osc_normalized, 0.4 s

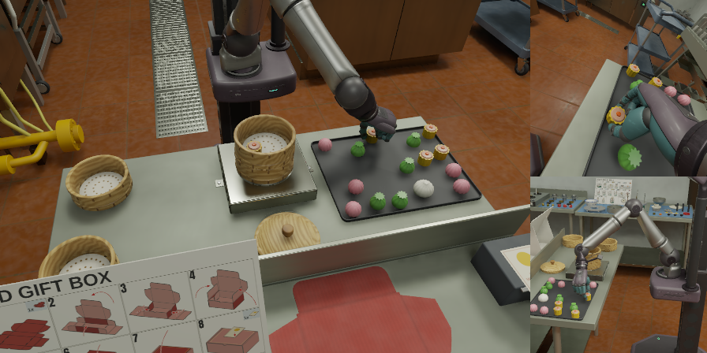R 462 311 26, -24 2 -97, 8 100 0, 19, tips 15 22 124, 15 69 125, 7 44 74, -10 40 66, -21 39 59. Base. Camera 1258 -171 775, -68 14 -72, 21 98 0

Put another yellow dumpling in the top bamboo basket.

[0.022, -0.123, 0.227, -0.002, 0.004, -0.055, 0.95, 0.000, 0.008, 0.002, 0.000, 0.000, 0.000, 0.000, 0.001, -0.028, 0.000, -0.003, -0.017, 0.004, 0.008, -0.025, 0.000, 0.000, 0.000]
